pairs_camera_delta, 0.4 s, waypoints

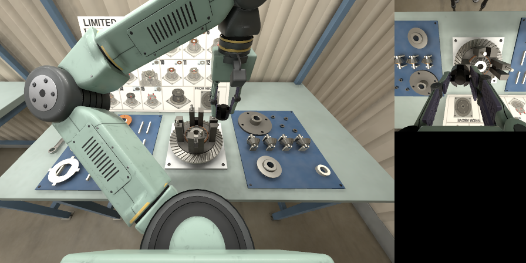R 75 -70 380, 1 64 77, -100 -1 1, 40. Base. Head 0 50. Camera 458, 0 -64 -77

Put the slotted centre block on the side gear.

position x=-78 y=+1 z=+35 rotation rx=+0.1 ry=-0.3 rz=+0.2 grip=-10
